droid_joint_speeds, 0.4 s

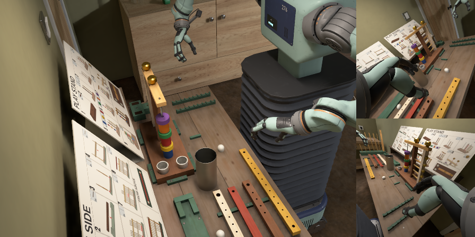R joints 56 95 -77 128 129 -24 3, 345 -210 203, -28 50 -82, 87 49 0, 52, tips 13 7 104, 18 71 106, 3 71 105. L joints -36 65 27 133 111 -52 -2, 294 331 203, 9 -34 -93, -86 44 -25, 51, tips 12 -7 105, 18 -71 105, 4 -71 105. Torso joints 307. Base. Camera 691 941 882, -18 -75 -64, -95 30 -9

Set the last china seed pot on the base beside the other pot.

[0.00, -0.01, -0.01, 0.00, -0.01, 0.01, 0.01, 0.36, 0.000, 0.000, 0.000, 0.000, 0.000, 0.000, 0.000, 0.000, 0.000, 0.00, 0.00, 0.00, 0.00, 0.00, 0.00, 0.00, 0.36, 0.000, 0.000, 0.000, 0.000, 0.000, 0.000, 0.000, 0.000, 0.000, 0.000, 0.000, 0.000, 0.000]
